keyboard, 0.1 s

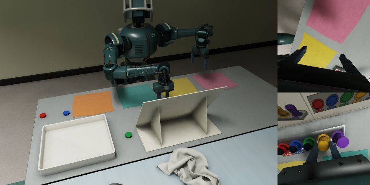R 124 723 1067, 0 100 0, -95 0 -30, 36. L 395 637 1385, 0 100 1, 52 1 -85, 110. Base. Camera 807, -1 53 85, 100 2 0

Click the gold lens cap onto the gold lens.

R> x36
